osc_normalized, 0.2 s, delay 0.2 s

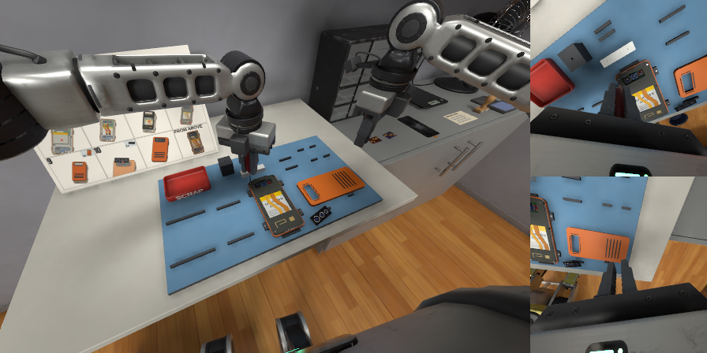R 407 -328 140, 0 0 -100, 50 -86 0, 11. L 444 -68 79, 1 0 -100, -56 -83 0, 12. Base. Head -15 47. Camera 116 -20 405, 65 -17 -74, -26 -97 0

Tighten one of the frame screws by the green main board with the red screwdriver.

[0.000, 0.000, 0.000, 0.000, 0.000, 0.000, 0.81, 0.000, 0.000, 0.000, 0.000, 0.000, 0.000, 1.00, 0.000, 0.000, 0.000, 0.000, 0.000]
